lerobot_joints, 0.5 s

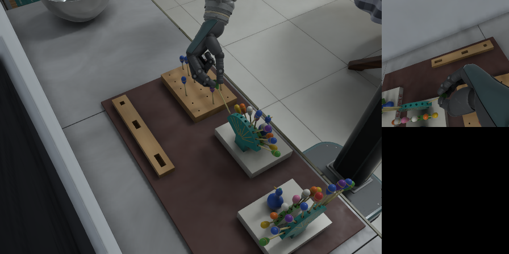R joints 107 69 -117 111 90 -31 88, 556 -160 1021, 5 81 -58, 87 -31 -37, 3, tips 15 38 124, 24 54 125, 6 57 125, -10 42 56, -22 42 51. Torso joints 701. Base. Camera 905 301 1585, -32 -52 -79, -85 53 0
{"j1.pos": 106.5, "j2.pos": 69.3, "j3.pos": -116.6, "j4.pos": 111.1, "j5.pos": 89.5, "j6.pos": -30.8, "j7.pos": 88.1, "grip.pos": 3, "thumb_x.pos": 14.9, "thumb_y.pos": 37.7, "thumb_z.pos": 123.9, "index_x.pos": 23.9, "index_y.pos": 53.9, "index_z.pos": 125.1, "middle_x.pos": 5.7, "middle_y.pos": 57.2, "middle_z.pos": 125.0, "ring_x.pos": -9.8, "ring_y.pos": 42.1, "ring_z.pos": 55.9, "little_x.pos": -22.0, "little_y.pos": 42.3, "little_z.pos": 50.9, "t1.pos": 701.5, "forward.pos": 0.0, "left.pos": 0.0, "turn_left.pos": 0.0}

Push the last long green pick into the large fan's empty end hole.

{"j1.pos": 109.0, "j2.pos": 67.5, "j3.pos": -119.0, "j4.pos": 112.3, "j5.pos": 85.1, "j6.pos": -31.0, "j7.pos": 93.9, "grip.pos": 0, "thumb_x.pos": 15.9, "thumb_y.pos": 47.7, "thumb_z.pos": 120.5, "index_x.pos": 22.6, "index_y.pos": 49.4, "index_z.pos": 123.5, "middle_x.pos": 5.5, "middle_y.pos": 51.7, "middle_z.pos": 122.4, "ring_x.pos": -9.9, "ring_y.pos": 42.3, "ring_z.pos": 55.8, "little_x.pos": -21.4, "little_y.pos": 41.5, "little_z.pos": 51.6, "t1.pos": 701.0, "forward.pos": 0.0, "left.pos": -0.1, "turn_left.pos": 0.0}
